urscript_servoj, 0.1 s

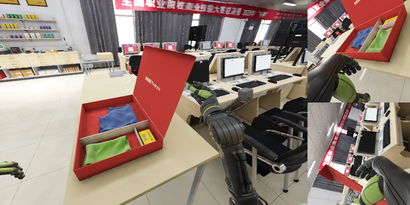R joints 31 21 -7 135 -4 -71 133, 529 -231 376, 83 48 29, 54 -81 -22, 43, tips 15 18 125, 21 76 125, 4 76 125, -13 77 121, -28 79 109. L joints 83 114 -85 128 105 -37 -19, 349 394 153, 24 -9 -97, -88 41 -26, 59, tips 15 -10 125, 21 -84 126, 4 -84 125, -12 -85 121, -27 -87 109. Torso joints 336. Base. Head -9 30. Camera 109 -12 550, 86 -13 -50, -15 -99 0
servoj([0.5455, 0.3618, -0.1250, 2.3492, -0.0628, -1.2364, 2.3206]) # right
rq_move(140) # right
set_thumb([0.015, 0.018, 0.125]) # right
set_index([0.021, 0.076, 0.125]) # right
set_middle([0.004, 0.076, 0.125]) # right
set_ring([-0.013, 0.077, 0.121]) # right
set_little([-0.028, 0.079, 0.109]) # right
servoj([1.4510, 1.9967, -1.4853, 2.2297, 1.8398, -0.6379, -0.3337]) # left
rq_move(97) # left
set_thumb([0.015, -0.010, 0.125]) # left
set_index([0.021, -0.084, 0.126]) # left
set_middle([0.004, -0.084, 0.125]) # left
set_ring([-0.012, -0.085, 0.121]) # left
set_little([-0.027, -0.087, 0.109]) # left
set_torso([0.336])
set_base([0.000, 0.000, 0.0000])
set_head([-0.1514, 0.5206])

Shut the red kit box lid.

servoj([0.5539, 0.3543, -0.1315, 2.3276, -0.0692, -1.2232, 2.3190]) # right
rq_move(157) # right
set_thumb([0.015, 0.025, 0.124]) # right
set_index([0.021, 0.073, 0.125]) # right
set_middle([0.004, 0.075, 0.125]) # right
set_ring([-0.013, 0.075, 0.121]) # right
set_little([-0.028, 0.077, 0.109]) # right
rq_move(95) # left
set_thumb([0.015, -0.009, 0.125]) # left
set_index([0.021, -0.083, 0.126]) # left
set_ring([-0.012, -0.086, 0.121]) # left
set_little([-0.027, -0.088, 0.109]) # left
set_base([0.000, 0.000, -0.0001])
set_head([-0.1525, 0.5235])
